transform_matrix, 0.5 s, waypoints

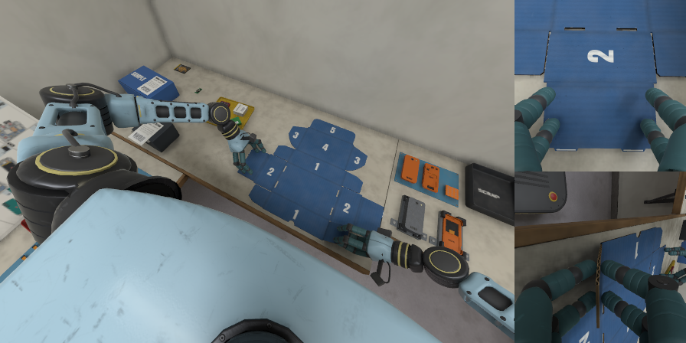R 286 -167 31, 0 75 -66, 0 66 75, 3, tips 19 -11 129, 19 8 128, -19 9 128, -19 -9 128. L 399 206 27, 0 -57 -82, -100 0 0, 90, tips 19 53 131, 19 -53 131, -19 -53 131, -19 53 131. Base. Head 29 63. Camera 104 28 600, 40 22 -89, 48 -88 0
right matrix: -1.000 0.000 0.005 0.286 0.003 0.656 0.755 -0.167 -0.003 0.755 -0.656 0.031; gripper: 0.003; thumb: 0.019 -0.011 0.129; index: 0.019 0.008 0.128; middle: -0.019 0.009 0.128; ring: -0.019 -0.009 0.128
left matrix: -0.001 -1.000 -0.002 0.399 -0.822 0.002 -0.570 0.206 0.570 0.001 -0.822 0.027; gripper: 0.090; thumb: 0.019 0.053 0.131; index: 0.019 -0.053 0.131; middle: -0.019 -0.053 0.131; ring: -0.019 0.053 0.131
base: 0.000 0.000 0.000
head: 0.499 1.098

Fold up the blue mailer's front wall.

right matrix: -1.000 0.002 0.003 0.286 0.003 0.661 0.751 -0.162 -0.001 0.751 -0.661 0.031; gripper: 0.000; thumb: 0.019 -0.007 0.128; index: 0.019 0.003 0.127; middle: -0.019 0.003 0.127; ring: -0.019 -0.003 0.126
left matrix: -0.001 -1.000 0.000 0.397 -0.817 0.001 -0.576 0.205 0.576 -0.001 -0.817 0.016; middle: -0.019 -0.058 0.131; ring: -0.019 0.055 0.132
